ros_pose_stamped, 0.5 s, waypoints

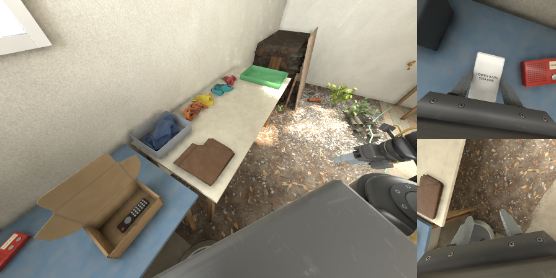R 190 -638 1068, 39 4 -92, -40 -90 -20, 59. L 346 789 856, 28 20 -94, 58 -81 0, 59. Base. Camera 123 -31 1521, 62 -27 -74, -40 -92 0
right_pose: {position: {x: 0.1902, y: -0.6375, z: 1.0678}, orientation: {x: -0.955, y: 0.220, z: -0.190, w: 0.063}}
right_gripper: {position: 0.0590}
left_pose: {position: {x: 0.3458, y: 0.7890, z: 0.8555}, orientation: {x: -0.937, y: -0.302, z: -0.165, w: 0.053}}
left_gripper: {position: 0.0593}
base: {forward: 0.0000, left: 0.0000, turn_left: 0.000}

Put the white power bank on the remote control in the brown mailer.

right_pose: {position: {x: 0.1905, y: -0.6374, z: 1.0678}, orientation: {x: -0.955, y: 0.220, z: -0.190, w: 0.063}}
left_pose: {position: {x: 0.3461, y: 0.7892, z: 0.8580}, orientation: {x: -0.937, y: -0.302, z: -0.164, w: 0.052}}
left_gripper: {position: 0.0477}
base: {forward: -0.0001, left: 0.0000, turn_left: 0.000}
